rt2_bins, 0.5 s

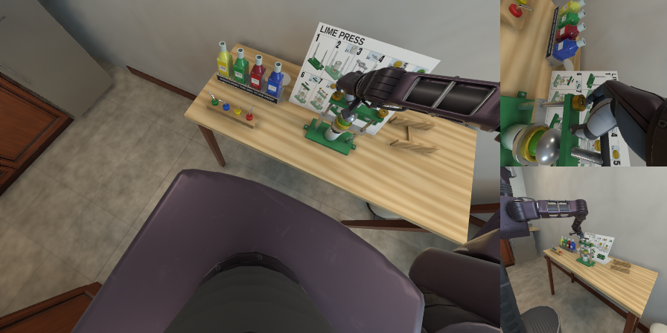R 587 -75 228, 34 -27 -90, 62 79 0, 23, tips 13 16 104, 11 67 106, 5 36 62, -8 34 55, -18 33 50. Base. Camera 99 22 679, 28 14 -95, 45 -89 0

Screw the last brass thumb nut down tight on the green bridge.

0 139 150 128 128 128 128 192 128 128 128 129 130 128 128 128 128 128 128 128 128 128 128 128 128 128
